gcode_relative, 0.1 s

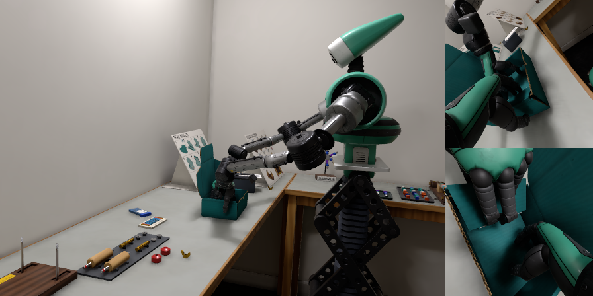R 482 21 824, -23 -18 -96, 83 48 -29, 41, tips 15 18 124, 23 74 124, 6 75 125, -10 40 66, -21 39 60. L 454 142 851, 12 -18 -98, -10 98 -19, 51, tips 16 -18 124, 24 -83 125, 6 -86 125, -10 -40 66, -22 -39 60. Base. Camera 128 1681 1292, 22 -97 -14, -97 -23 5

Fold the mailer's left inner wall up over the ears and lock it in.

T1 G91 G1 X0.0 Y0.0 Z0.0 A0.0 B0.0 C0.0 S53.6
T2 G91 G1 X0.3 Y-0.1 Z-0.4 A-1.9 B-0.8 C-0.1 S48.6
